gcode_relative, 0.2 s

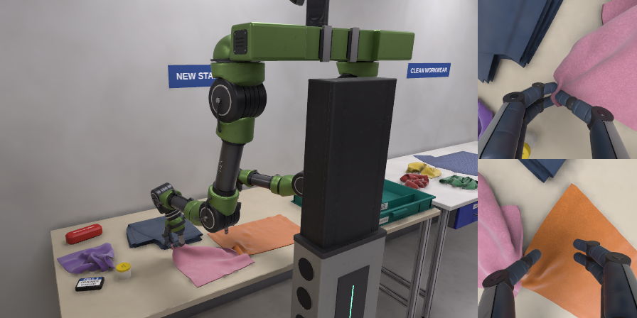R 514 17 87, 17 0 -98, 70 -70 13, 49, tips 0 -34 145, 12 32 147, -12 32 147. L 504 281 73, 29 0 -96, -86 -43 -26, 0, tips 0 5 140, 12 -8 144, -12 -8 144. Base. Camera -732 698 815, 83 -49 -28, -51 -86 0

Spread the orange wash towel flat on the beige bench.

T1 G91 G1 X0.0 Y0.0 Z0.0 A0.0 B0.0 C0.0 S49.2
T2 G91 G1 X-7.1 Y6.0 Z13.6 A-1.0 B-3.2 C2.3 S0.0
T2 M100 (index) 0.0 1.1 0.0
